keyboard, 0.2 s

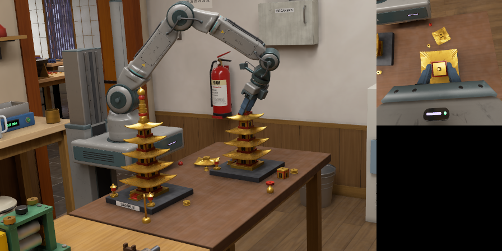R 192 388 1909, -40 87 29, 59 0 81, 38. Base. Camera 631, -1 22 98, 100 6 0

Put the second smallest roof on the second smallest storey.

> f4 w1 x10
